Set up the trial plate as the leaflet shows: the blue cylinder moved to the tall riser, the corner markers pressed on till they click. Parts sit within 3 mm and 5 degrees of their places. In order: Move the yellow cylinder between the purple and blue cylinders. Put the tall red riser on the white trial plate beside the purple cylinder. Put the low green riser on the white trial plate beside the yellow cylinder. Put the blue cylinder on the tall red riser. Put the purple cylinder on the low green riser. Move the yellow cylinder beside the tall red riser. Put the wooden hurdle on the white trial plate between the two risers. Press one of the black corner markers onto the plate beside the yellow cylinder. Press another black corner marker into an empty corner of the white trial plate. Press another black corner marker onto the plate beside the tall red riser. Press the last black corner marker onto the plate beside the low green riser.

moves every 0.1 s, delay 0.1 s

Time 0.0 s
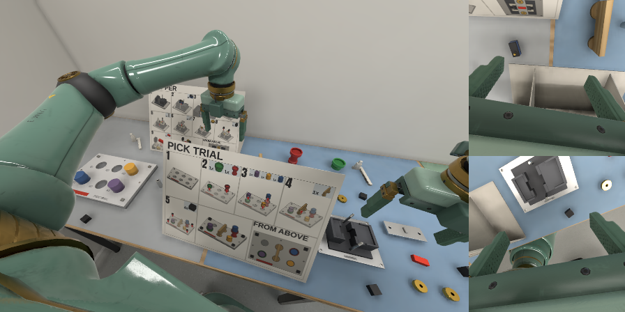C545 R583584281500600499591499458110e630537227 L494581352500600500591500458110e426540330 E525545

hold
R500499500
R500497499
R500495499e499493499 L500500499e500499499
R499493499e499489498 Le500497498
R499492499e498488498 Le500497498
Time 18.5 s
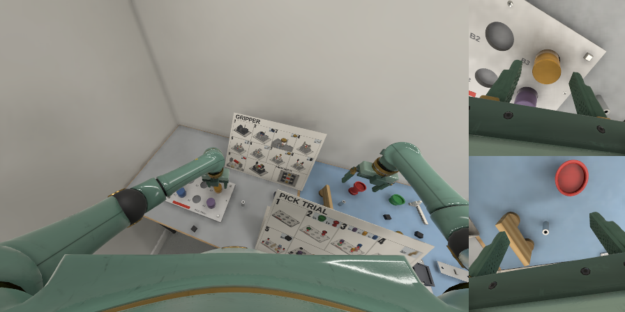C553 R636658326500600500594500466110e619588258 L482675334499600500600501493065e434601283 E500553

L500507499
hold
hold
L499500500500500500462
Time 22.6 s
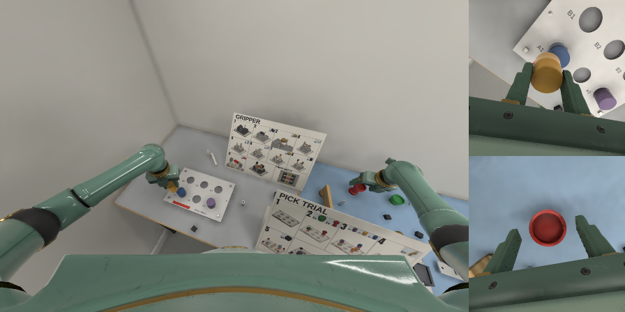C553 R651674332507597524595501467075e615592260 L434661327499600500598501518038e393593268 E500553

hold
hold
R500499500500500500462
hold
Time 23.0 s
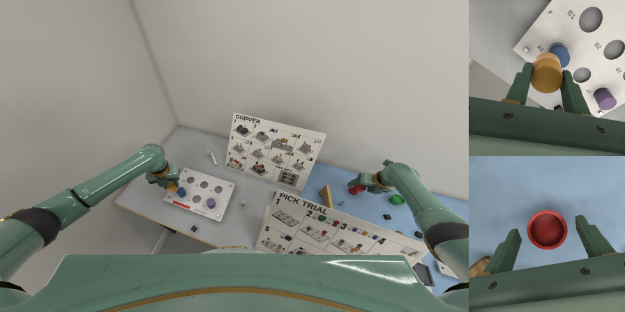C553 R651675332508597524595500467075e614593261 L434661327499600500598501518038e393593268 E500553

hold
hold
hold
R501494500
R501488500
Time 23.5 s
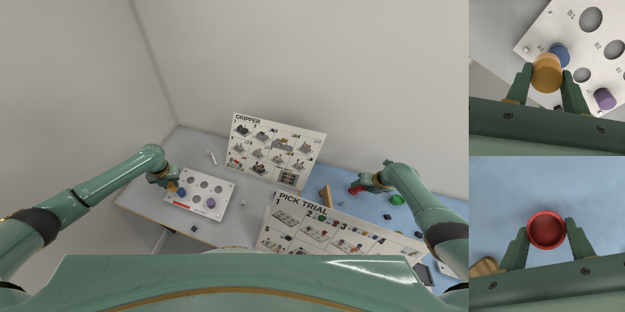C553 R651675332508597524595500467048e614593261 L434661327499600500598501518038e393593268 E500553

R500479499
R500473499
R500476499
R500484499
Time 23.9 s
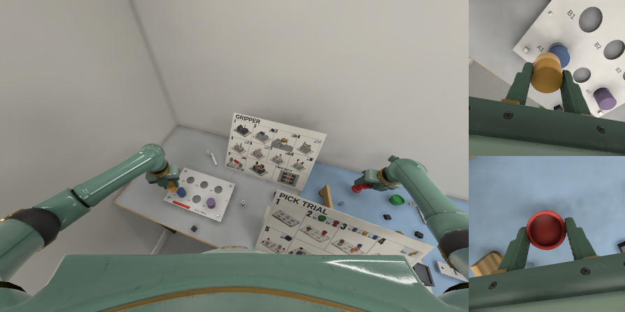C553 R651667333509597525595500467048e618591257 L434661327499600500598501518038e393593268 E500553

R500492500
R500497500
R500499500
hold
hold
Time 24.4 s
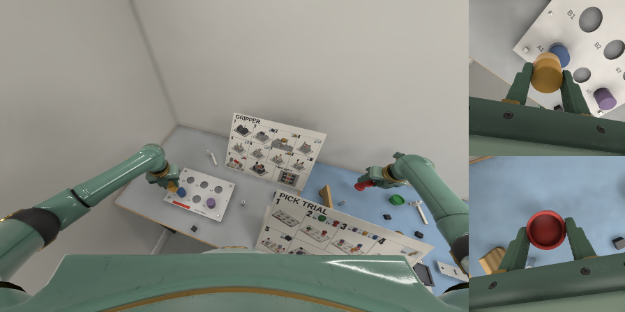C553 R651663332508597524595500467048e619590255 L434661327499600500598501518038e393593268 E500553

hold
R497492499
R491485498
R476482496500498500500
R461482495500496500500
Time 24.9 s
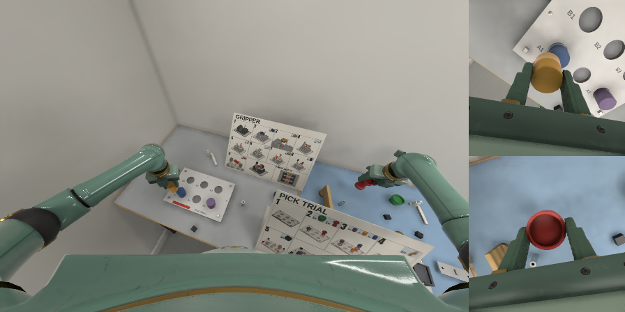C553 R648659332508597525595500468048e621589253 L434661327499600500598501518038e393593268 E500553

R451484494500496500500
R448487494499496501500
R446488494499495501500
R446487494500495501500
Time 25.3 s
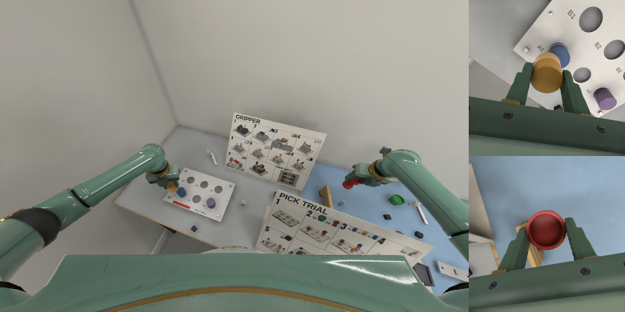C553 R627653330507597525596500473048e623588245 L434661327499600500598501518038e393593268 E500553

R447487494500495501500
R447487495500495501500
R446487496499495501500e490511506
R446486496499495500500
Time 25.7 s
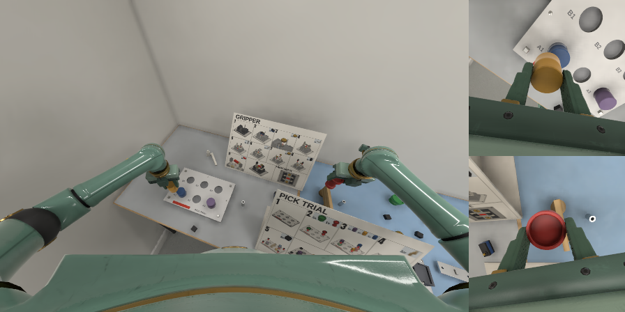C553 R603647327505597526598500480048e622590244 L434661327499600500598501518038e393593268 E500553

R447486496500494500500
R447486496500494500500
R446485496500495501500
R447485497500495501500e477515519
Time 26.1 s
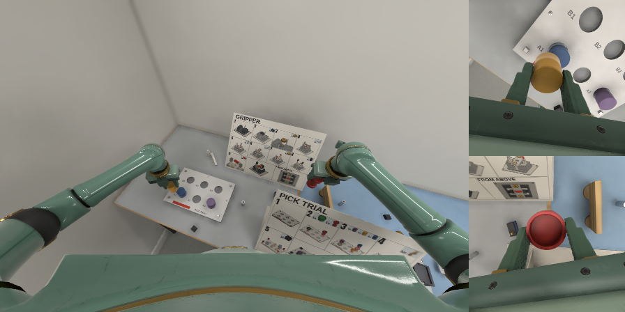C553 R580641326503597526599500488048e616595249 L434661327499600500598501518038e393593268 E500553

R447488498500494500500
R446491498500493500500
R445495498500493501500
R445498498500494501500
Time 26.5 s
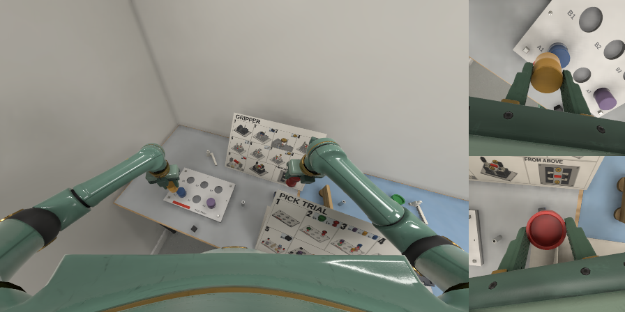C553 R557637325500597526600500497048e606601258 L434661327499600500598501518038e394593268 E500553

R445499499500493501500e461514518
R445500499500493500500
R446503500500493500500
R447506501500492501500
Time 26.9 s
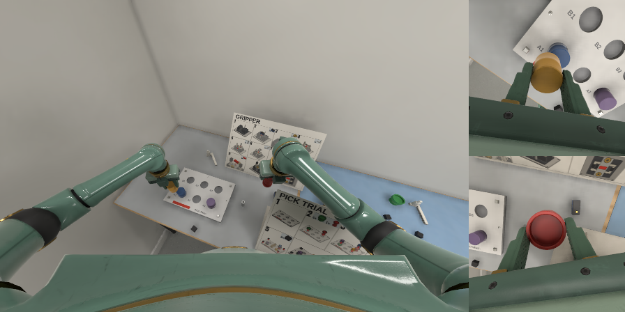C553 R532637324497597526600501507048e589607266 L434661327499600500598501518038e394593268 E500553

R448513502500492501500
R450520502500492501500
R451524504500491501500
R452526505501490501500
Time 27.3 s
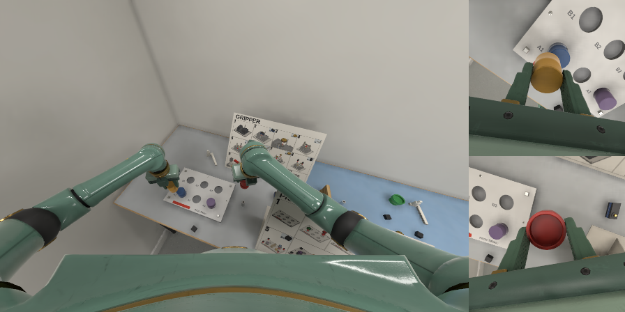C553 R510644325494597524598501520048e573608272 L434661327499600500598501518038e394593268 E500553

R455528507501490501500
R457530509500490502500
R461532512500490502500
R466533512501490501500
